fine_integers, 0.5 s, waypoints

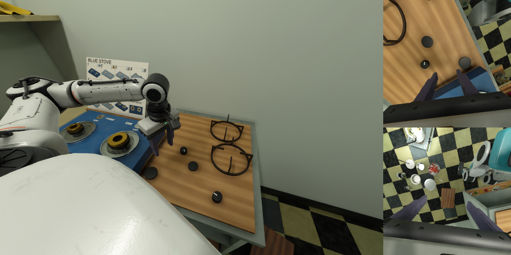R 220 -381 211, 0 0 -100, 0 100 0, 128. L 316 356 119, 0 11 -99, -100 3 1, 61. Base. Head 40 41. Camera 134 54 518, 57 48 -66, 64 -76 0
22025,-38060,21091,-1,31414,-6,12800,31630,35644,11897,-21312,21968,1278,6083,0,0,0,7002,7200

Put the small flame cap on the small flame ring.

22027,-38066,21085,2,31418,5,12800,37210,24980,6347,-20791,23491,44,6083,-1,-1,-3,6998,7200
